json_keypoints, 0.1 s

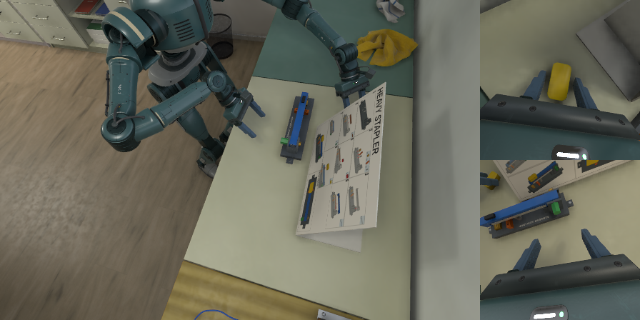R 462 -137 116, 60 16 -79, 26 -97 0, 80. L 699 175 18, 55 -30 -78, -48 -88 0, 54. Base. Camera 802 -548 851, -36 32 -88, 80 60 -11
{"right": {"points": [391.0, -156.4, 210.5, 449.6, -89.0, 116.1, 475.2, -185.6, 115.9]}, "left": {"points": [633.2, 210.3, 112.1, 681.6, 142.2, 18.4, 716.6, 207.0, 18.3]}, "base": [0.0, 0.0, 0.000]}

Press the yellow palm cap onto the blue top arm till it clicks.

{"right": {"points": [391.2, -156.4, 210.6, 449.9, -88.9, 116.3, 475.4, -185.6, 116.0]}, "left": {"points": [633.2, 210.2, 112.1, 688.7, 155.4, 18.4, 709.4, 193.8, 18.3]}, "base": [0.1, 0.1, 0.000]}
